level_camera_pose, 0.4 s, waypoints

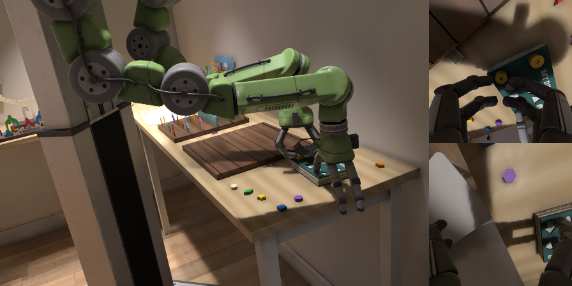R 218 454 816, 1 100 5, -5 -5 100, 126, tips 19 -94 133, 18 95 133, -18 95 133, -18 -94 134. L 170 435 996, -3 99 -14, 98 0 -22, 22, tips 18 19 131, 18 -19 131, -18 -12 129, -18 12 128. Base. Camera 454, -5 34 94, 99 16 0
R555613454501600505495495600126t500500500i500500500m500500500r500500500 L542609499497599486598500478022t500500500i500500500m500500500r500500500 B500500500

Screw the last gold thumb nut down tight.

R554616454500600500495500600126i500487508m500492505 L547609500509599489574500567021t501500500i500499500m500494502r500506502
